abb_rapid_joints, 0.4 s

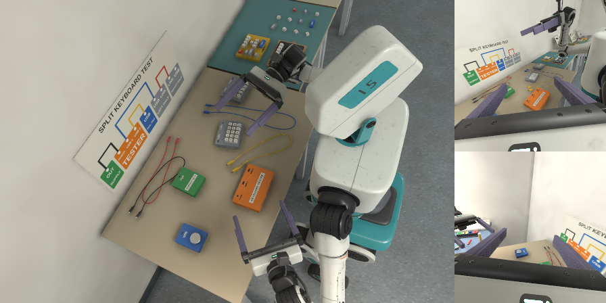R joints 70 16 -30 128 -116 77 28, 398 78 1204, 41 89 -20, 91 -42 -5, 128. L joints -25 40 90 139 -43 91 -18, 241 290 1092, 61 -74 -28, -77 -64 2, 128. Torso joints 273. Base. Camera 80 555 2017, 31 -39 -87, -90 -40 -14
T_ROB_R: MoveAbsJ [69.7,15.8,-29.5,127.9,-115.5,76.7,28.3], vmax, fine, tool0;
T_ROB_R: g_MoveTo 128.0;
T_ROB_L: MoveAbsJ [-24.6,40.3,89.8,139.1,-42.5,90.5,-17.8], vmax, fine, tool0;
T_ROB_L: g_MoveTo 128.0;
Set_torso [272.5];
Set_base [0.0,0.0,0.0];

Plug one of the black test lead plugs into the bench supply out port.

T_ROB_L: MoveAbsJ [-24.6,40.2,89.9,139.1,-42.5,90.5,-17.7], vmax, fine, tool0;
Set_base [0.0,0.0,-11.8];
